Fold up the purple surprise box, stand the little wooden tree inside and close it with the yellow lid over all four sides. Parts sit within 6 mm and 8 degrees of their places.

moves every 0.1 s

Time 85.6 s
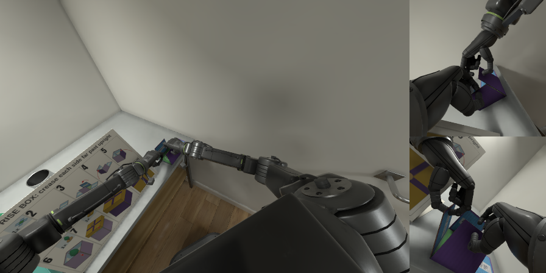C548 R455645355455586524426449543011t515522590i515556591m506537562r492534556l482532550e559607305 L446647342517591538470542414000t514467591i516458592m506463553r491464547l482465543e397591244 E474549

R526500494486505478500
R528503498487505478500
R521503501490504484500
R512501500
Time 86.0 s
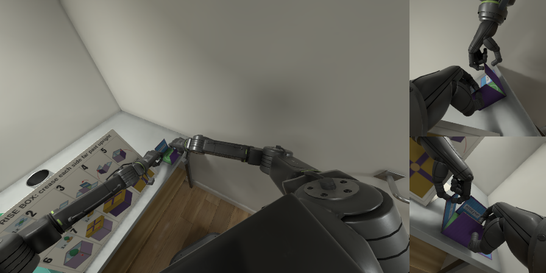C548 R464646354477596514420473553011t515523590i515556591m506537562r492534556l482532550e563600312 L446647342517591538470542414000t514467591i516458592m506463553r491464547l482465543e397591244 E474549

hold
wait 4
R500499500
hold
hold
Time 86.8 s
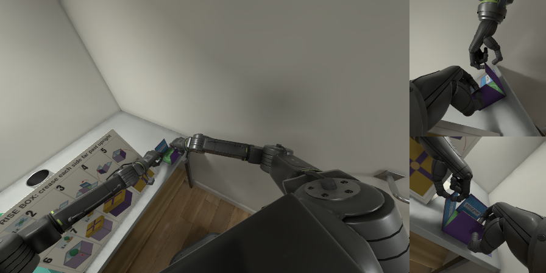C548 R464646354478597513419474553011t515523590i515556591m506537562r492534556l482532550e564599312 L446647342517591538470542414000t514467591i516458592m506463553r491464547l482465543e397591244 E474549

hold
R501500500501500501500t500503500i500495500 L501499501t503488493i503512491
R502500500501500502500 L502499503t500501500i500501500
R502500500501500502500t500503500 L503498505i500499500
R502500500501500503500t500503500i501495500 L504498506t500502500i500498501
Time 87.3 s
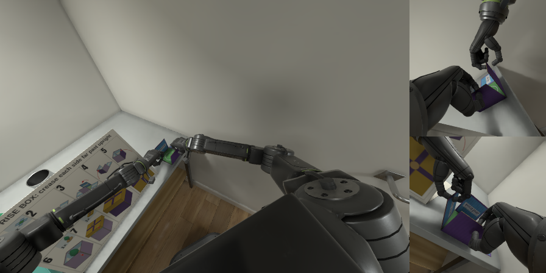C548 R465646354476596514420473553006t515525590i515552592m506537562r492534556l482532550e564600312 L447647343517591538470542414000t514469591i516458592m506463553r491464547l482465543e398591245 E474549

R502500500502500503500i501495500 L505497508t500502500i500497501
R503500499502500503500t500502500i501495500 L505497509t500503500i500497500
R503500499502500503500t500502500i500495500 L507495512t500508500i499490499m500501504r500500502l500501503
Rt500503500i500495500 L508494513t500510500i498488499m500501506r500501503
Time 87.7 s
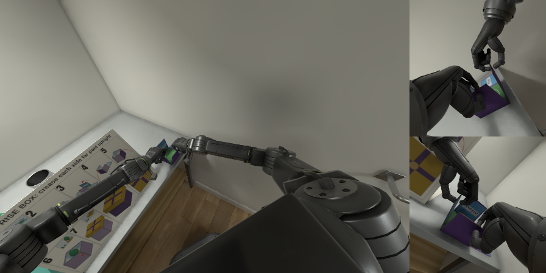C548 R465646354473595516421469553000t515528590i516545592m506537562r492534556l482532550e566600311 L449646347517591538470542414004t514474591i516450592m506463555r491464548l482466544e399591248 E474549

R502500499501500502500t500504500 L508494514t500506500m500501506r500502506l500502505
Rt500504500 L507495512m499500505r500500504
Rt500504500 L504496507m499500504r500500502l500500502
Rt500503498i501496497r500500499 L502495501r500500502l501500501
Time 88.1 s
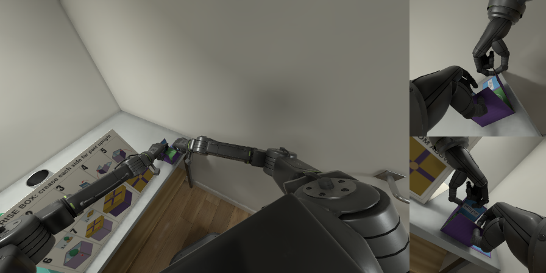C548 R466646354471594516421467552000t515532591i516543592m506537562r492534556l482532550e566601310 L451644351517591538470542414012t514478591i514443592m505464561r492465552l481467548e401589252 E474549

Rt502511493i503488491m500500498r500500498l500500498 L497490492l501500501
R500499498500501500500t503518486i505481484m500500497r500500497 L493485483501499500500
R499499497500505500500t504521485i505480483l501500498 L490486469501494500500r500500502l500500501
R498500495501509500500t504522484i505480482m500500497r500500498l501500498 L489492456502488501500l500500501e487520453
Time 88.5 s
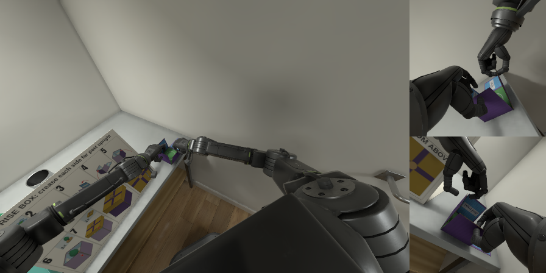C548 R466646354472594516422467554000t515532590i516542591m506537559r492534553l482533548e566601309 L449640346516591539472542414012t514478591i514443592m505464562r492466554l482467549e398589247 E474549

R496500492501517500500r500500498 L487496441502481501500
R494500490501524500500m500500497r500500498l500500498 L485497430503476501500
R491499489500531500500r500500498l500500498 L482496423503473501500
R490499489500535500500e459532463 L482496422503473502500
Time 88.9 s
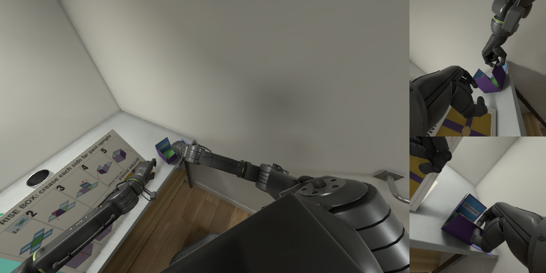C548 R463647352478595524441467574000t515532591i516542592m506537556r492534551l483533546e560611300 L443639321503590544497544410012t514478591i514443592m505464562r492466555l482467550e396600224 E474549

R488499490501535500500m500500498r500500498l500500498e454526466 L484497430503475502500
R488499492501533500500e453519471 L487498442503479502500
R490499494501527500500m500500498r499500498l500501498e459512478 L492499463502486501500
R492500495501520500500
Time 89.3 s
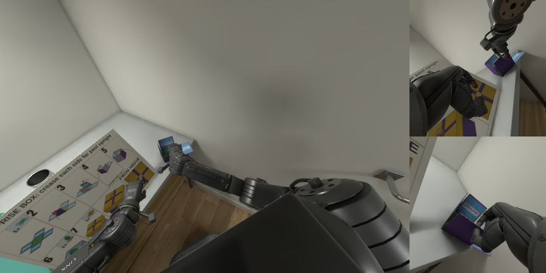C548 R460646350487594530471467590000t515532590i516542592m506537554r492534549l482533544e546618290 L438638304492588546516547413012t514478591i514443592m505464562r492466555l482467550e397603206 E474549

L500500494
Rm500501499r500501499l500501499
hold
R501499499500501500500
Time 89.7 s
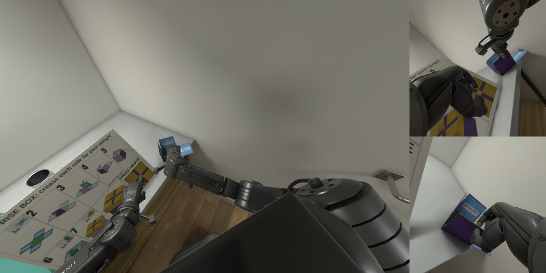C548 R459647349489594532477467591000t515532591i516542592m506538553r492535548l482534543e541619288 L438638303491588546517547413012t514478591i514443592m505464562r492466555l482467550e398603204 E474549

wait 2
Rt504522483r500501499l500501500
R501499500
hold
R502499500 L501500500
hold
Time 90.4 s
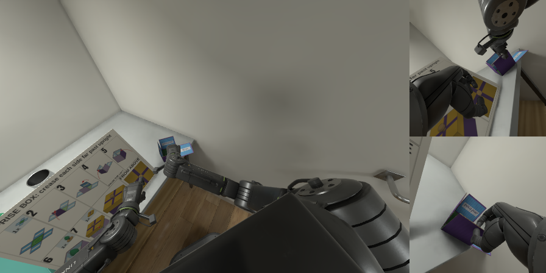C548 R459646349490594532478467592000t515532591i516542592m506538553r492536547l482535543e541619288 L438639303491588546517547413012t514478591i514443592m505464562r492466555l482467550e398603204 E474549

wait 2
R501499500t503517488i504484487
Rt501506496i501494496
Rt500499500i500501500
Rt500498500
